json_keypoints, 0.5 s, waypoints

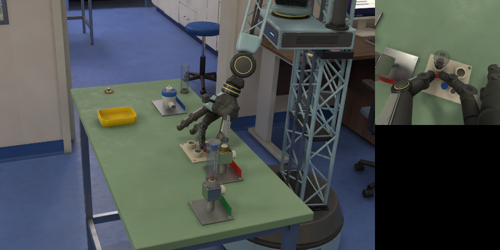R 497 602 42, 41 23 -88, 46 -89 -1, 8, tips 0 -17 175, 30 118 163, 0 13 178, -30 118 163. Camera 759 2028 791, -12 -90 -43, -99 12 3
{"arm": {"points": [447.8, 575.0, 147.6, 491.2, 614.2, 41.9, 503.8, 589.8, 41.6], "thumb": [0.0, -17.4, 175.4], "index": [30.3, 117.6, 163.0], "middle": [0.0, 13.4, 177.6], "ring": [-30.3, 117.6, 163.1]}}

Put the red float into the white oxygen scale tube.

{"arm": {"points": [411.1, 571.1, 228.9, 447.5, 615.9, 123.2, 460.3, 600.5, 123.0], "thumb": [0.0, -14.8, 174.6], "index": [30.3, 110.8, 167.5], "middle": [0.0, 9.3, 176.0], "ring": [-30.3, 113.5, 166.1]}}
